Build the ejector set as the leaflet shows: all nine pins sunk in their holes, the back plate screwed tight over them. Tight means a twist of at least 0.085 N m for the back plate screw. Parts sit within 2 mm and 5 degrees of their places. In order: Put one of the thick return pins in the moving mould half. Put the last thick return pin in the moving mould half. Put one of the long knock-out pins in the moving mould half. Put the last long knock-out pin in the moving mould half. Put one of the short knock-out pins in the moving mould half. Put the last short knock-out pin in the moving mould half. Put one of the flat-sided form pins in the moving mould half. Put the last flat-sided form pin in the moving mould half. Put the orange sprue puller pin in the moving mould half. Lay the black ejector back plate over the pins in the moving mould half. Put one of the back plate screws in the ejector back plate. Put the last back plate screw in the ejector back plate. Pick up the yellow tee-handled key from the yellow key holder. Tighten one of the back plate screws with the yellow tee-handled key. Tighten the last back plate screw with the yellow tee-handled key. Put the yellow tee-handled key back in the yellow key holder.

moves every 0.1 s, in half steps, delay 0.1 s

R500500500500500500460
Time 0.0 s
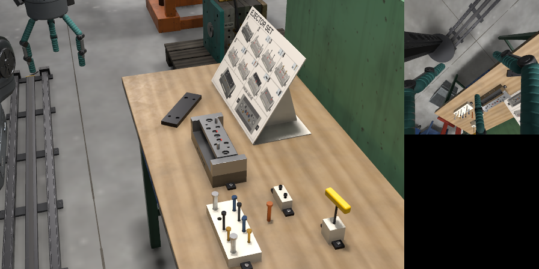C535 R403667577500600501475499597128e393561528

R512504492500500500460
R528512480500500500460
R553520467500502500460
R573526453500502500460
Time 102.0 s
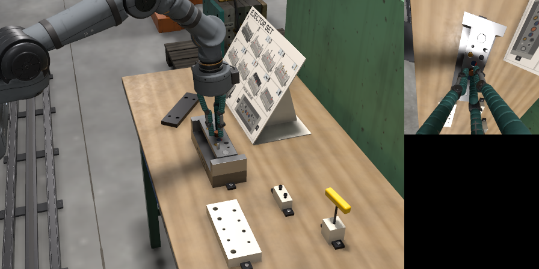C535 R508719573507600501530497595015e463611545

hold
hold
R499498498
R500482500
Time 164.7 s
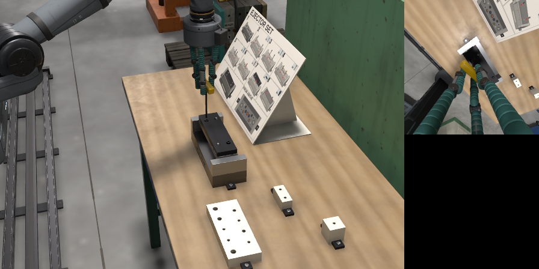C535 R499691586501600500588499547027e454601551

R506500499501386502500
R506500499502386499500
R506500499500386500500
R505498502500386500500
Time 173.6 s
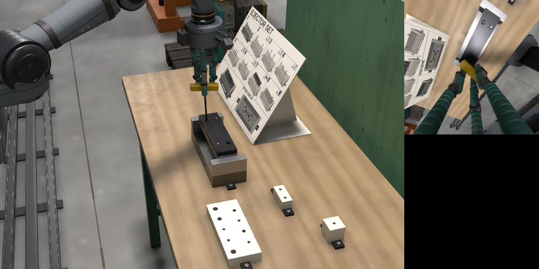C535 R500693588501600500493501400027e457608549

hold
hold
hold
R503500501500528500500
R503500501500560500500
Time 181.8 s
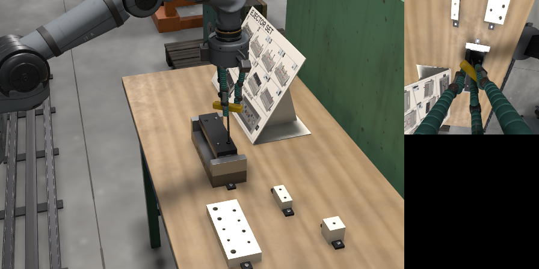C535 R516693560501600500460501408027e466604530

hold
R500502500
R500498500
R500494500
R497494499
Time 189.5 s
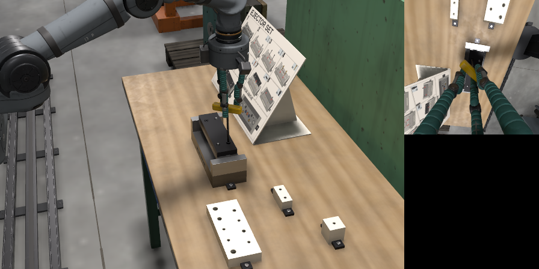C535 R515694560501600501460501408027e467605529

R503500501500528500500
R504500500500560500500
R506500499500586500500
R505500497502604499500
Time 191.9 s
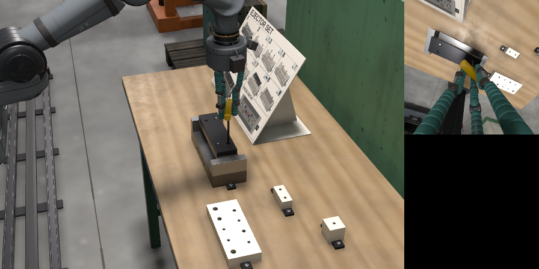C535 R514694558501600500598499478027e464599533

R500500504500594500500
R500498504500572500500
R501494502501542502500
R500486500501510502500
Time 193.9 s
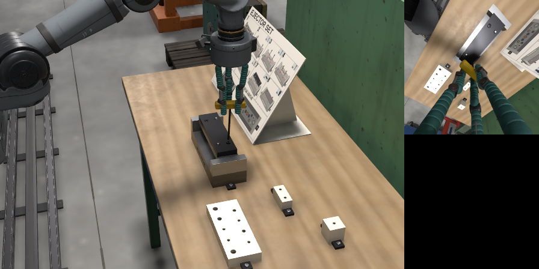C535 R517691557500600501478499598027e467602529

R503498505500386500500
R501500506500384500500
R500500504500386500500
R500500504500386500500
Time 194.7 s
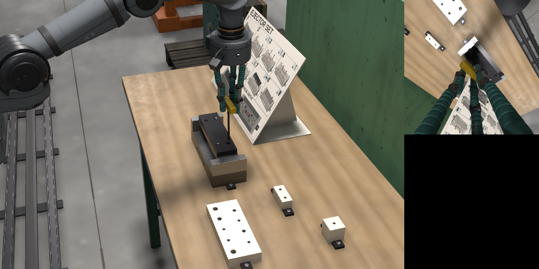C535 R517691559501600501408501462027e467604529

R495498503500404500500
R496500500500428500500
R497506499500460500500
R500510500
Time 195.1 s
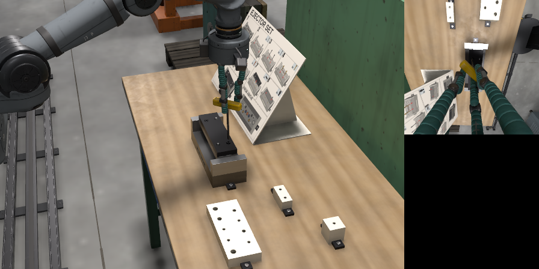C535 R515691560501600501455501411027e466603529

R500510500
R500508500500500500500
R500508500
R500506500
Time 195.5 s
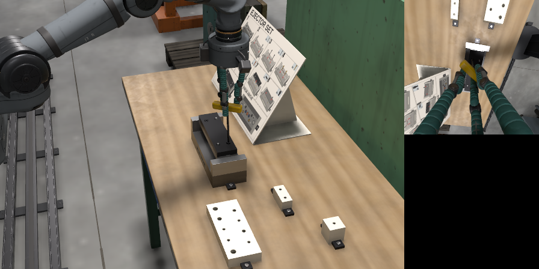C535 R515693560501600501460501408027e466604529

R500504500
hold
hold
R503500501500528500500
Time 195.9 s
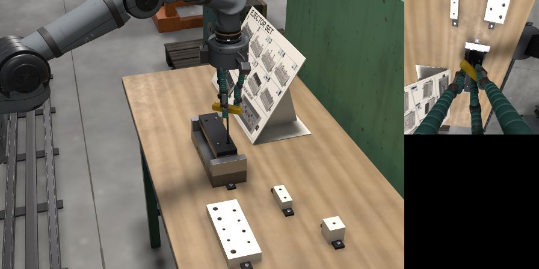C535 R515694560501600501460501408027e467605529

R504500500500560500500
R506500499500586500500
R505500497500604500500
R505500496500610500500
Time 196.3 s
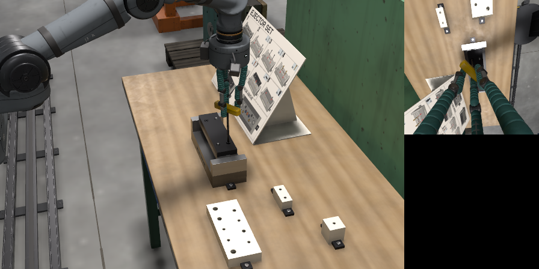C535 R516694560500600500427501431027e467605530

R505500496499612498500
R504500494499614498500
R502500495500614500500e502500495
R501500493500614500500
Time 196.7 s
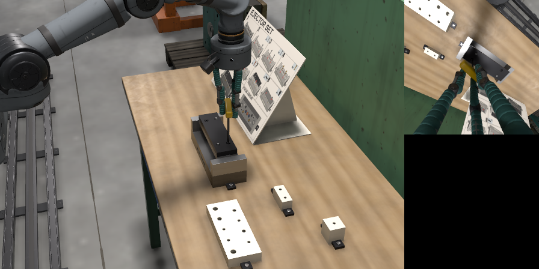C535 R517694559501600501400501510027e467605530

R499500494500614500500
R497500495500614500500
R496500495500612500500
R496500495498612501500
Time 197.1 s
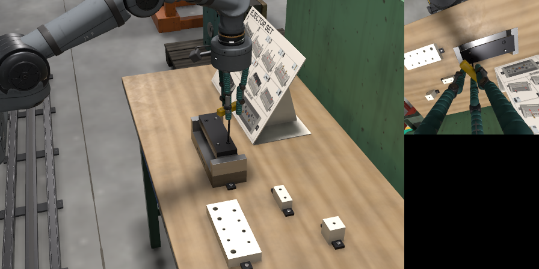C535 R517694557501600501444499583027e467604529

R494500496498614501500
R494500496500614500500
R493500499500614500500
R494500501498614501500
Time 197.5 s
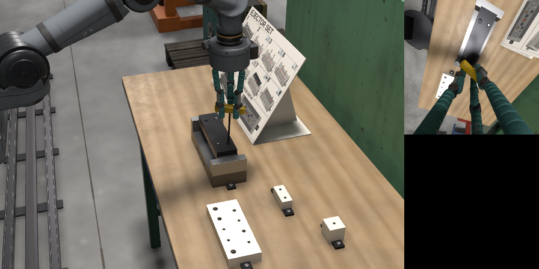C535 R516694557501600501526499596027e466601530

R493500503498614501500
R493500503500614500500
R495500503500612500500
R495500504501616502500
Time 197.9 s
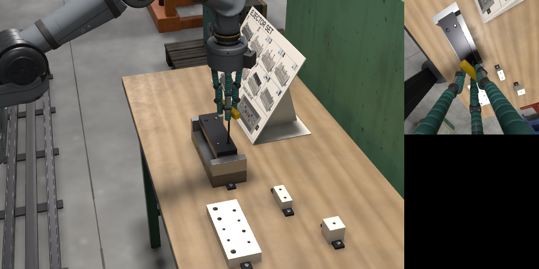C535 R515694557501600500585499552027e465599532

R496500506501616502500
R497500508500614500500
R499500507498610501500
R501500506500594500500
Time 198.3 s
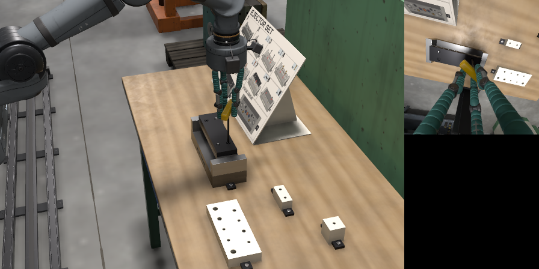C535 R514694558501600501595500468027e464600534

R500498504500574500500
R499494503500542500500
R500486500501508502500
R499484498503472501500
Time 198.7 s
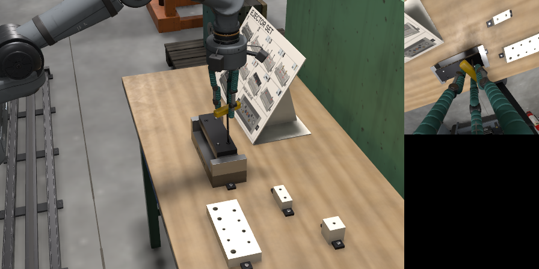C535 R514694559501600500555499417027e463601536

R498488496502442499500
R499494494500416500500
R499498494500396500500
R501500493500390500500
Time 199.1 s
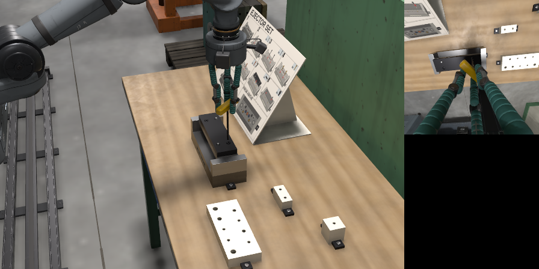C535 R514691558501600500584500445027e463599534

R502500495500386500500
R504500494501386502500
R505500496501388502500
R505500496503386501500
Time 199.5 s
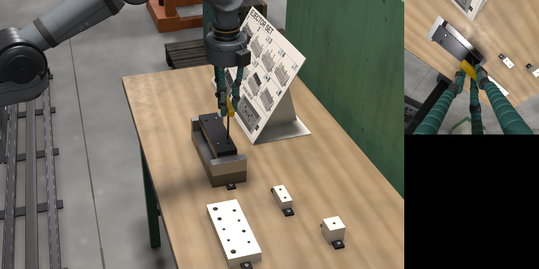C535 R514691557501600500599499517027e464598532

R505500497502386499500
R506498499500388500500
R507498501500386500500
R507500501500386500500
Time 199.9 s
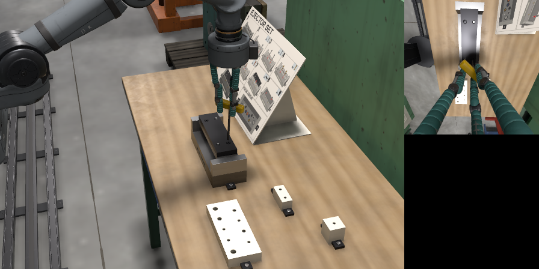C535 R515691556501600501551499586027e465600530

R505500502500388500500
R504500505500386500500
R504500505501386502500
R503500505501386502500
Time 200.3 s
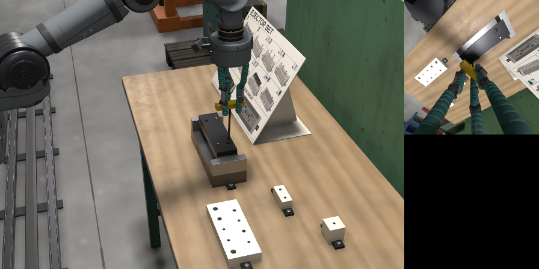C535 R517691557501600501458500591027e466602529

R501500506500386500500
R499500507500386500500
R498500505500386500500
R498500505500386500500
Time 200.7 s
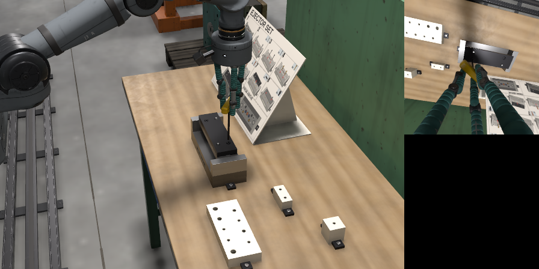C535 R517691558500600501407500537027e467604529

R497500503500384500500
R495500504500386500500
R493500503500390500500
R495498503500406500500
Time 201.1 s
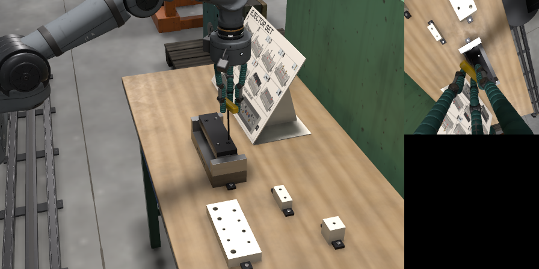C535 R517691559501600501412501452027e467604529

R498500501500428500500
R499504498500460500500
R500510500500486500500
R498510501
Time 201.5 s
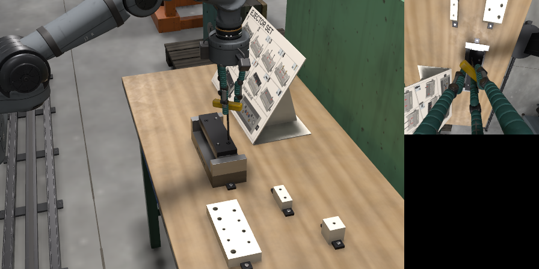C535 R515692560501600501459501409027e466604529

R498508501500500500500
R500506500
R500508500
hold
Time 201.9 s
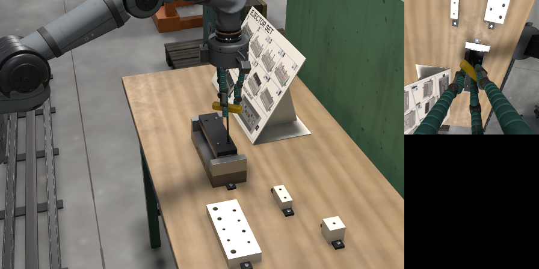C535 R515693560501600501461501408027e467605529

hold
hold
R502500499500528500500
R504500500500560500500
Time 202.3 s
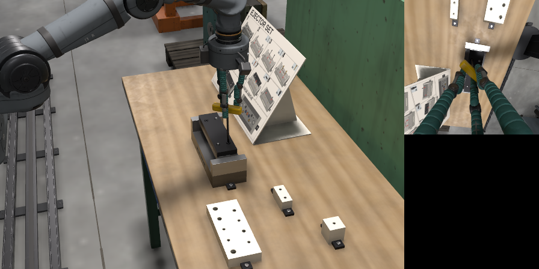C535 R515694560501600500460501408027e467605529

R506500499500586500500
R505500497500604500500
R505500496502612499500e504500494
R505500496499612498500
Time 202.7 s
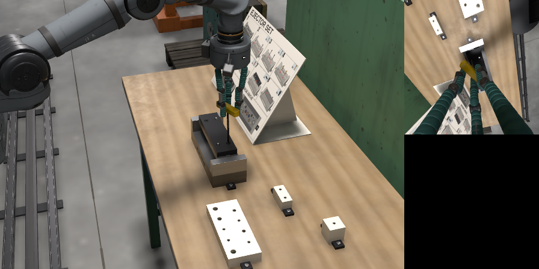C535 R516694560500600500421500439027e467606530

R504500494500614500500
R502500495500614500500
R501500493500612500500
R499500494500614500500
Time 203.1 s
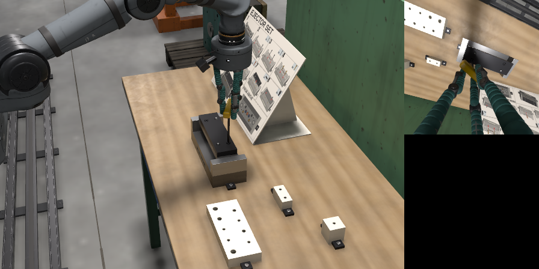C535 R517694558500600501405500531027e467605529

R497500495500614500500
R496500495497614499500
R496500495498614501500
R494500496500614500500
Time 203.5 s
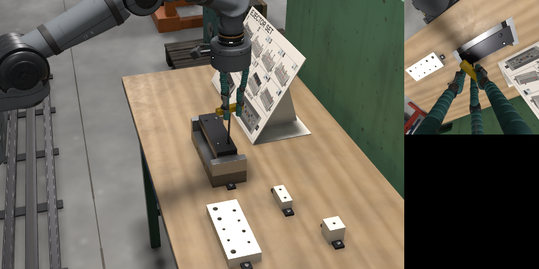C535 R517694557501600501463500593027e467603529

R494500496500614500500
R493500499498612501500
R494500501498614501500
R492500502498614501500e494494501
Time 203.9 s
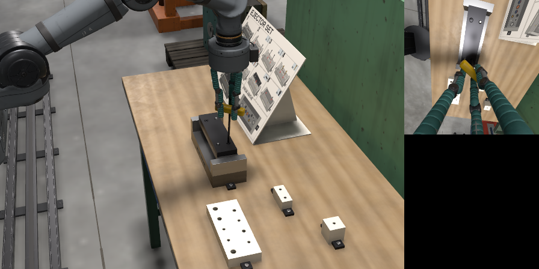C535 R516694557501600501546499589027e466601530

R493500503500612500500
R495500503501614502500
R495500504501616502500
R496500506498614501500
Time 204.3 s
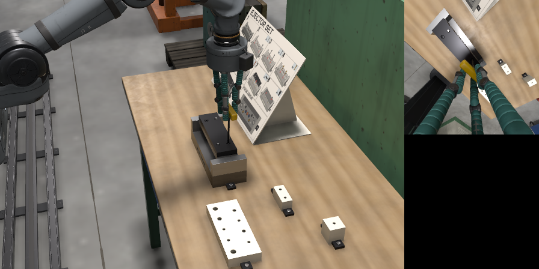C535 R514694557501600501598499522027e465600531

R497500508498614501500
R498500505500610500500
R498500505500594500500
R500498504500572500500
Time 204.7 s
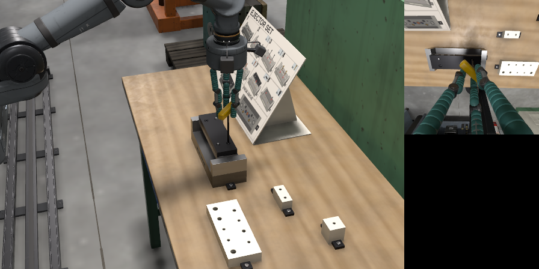C535 R514694558501600500580500440027e464600534

R499494503500540500500
R498486501500508500500
R499484498501474502500
R500488496503442501500
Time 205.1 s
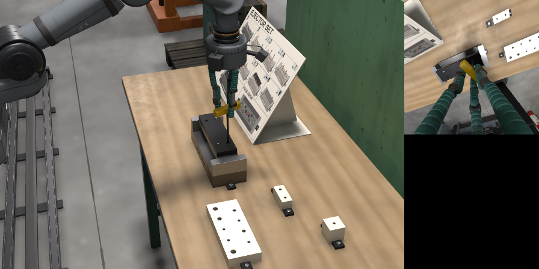C535 R514694559501600500555499417027e463600535

R501494493503414501500
R499498494500396500500
R499500494500388500500
R502500495500386500500
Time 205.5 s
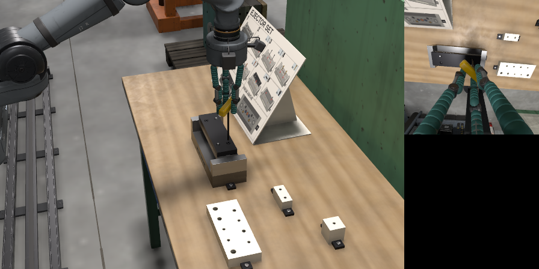C535 R514691558500600501593500463027e464599533

R504498494502388499500
R505500496502386499500
R505500496500386500500
R505500497500388500500
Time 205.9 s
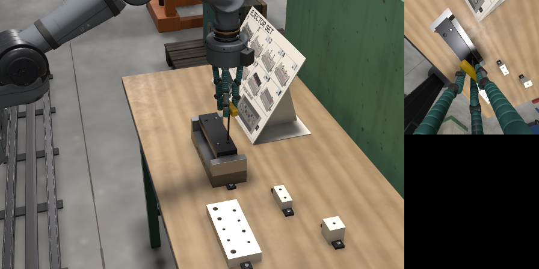C535 R514691557501600501593499537027e465598530

R506500499501388502500
R507500501501386502500
R507500501500386500500
R505500502500386500500
